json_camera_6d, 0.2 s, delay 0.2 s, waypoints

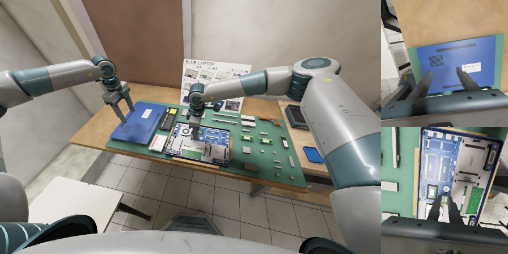R 28 42 690, 0 65 76, -21 74 -64, 21. L -338 -65 691, 0 65 76, 22 -74 64, 76. Base. Camera 601, 0 -65 -76
{"right": {"position": [0.028, 0.042, 0.690], "rotation": [0.977, 0.165, -0.137, -0.214, 0.740, -0.638], "gripper": 0.021}, "left": {"position": [-0.338, -0.065, 0.691], "rotation": [-0.976, -0.167, 0.142, 0.219, -0.738, 0.639], "gripper": 0.076}, "base": [0.000, 0.000, 0.000]}

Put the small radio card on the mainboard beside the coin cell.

{"right": {"position": [0.028, 0.047, 0.696], "rotation": [0.977, 0.168, -0.133, -0.214, 0.739, -0.639], "gripper": 0.018}, "left": {"position": [-0.338, -0.065, 0.691], "rotation": [-0.973, -0.178, 0.149, 0.232, -0.736, 0.636], "gripper": 0.076}, "base": [0.000, -0.001, 0.000]}
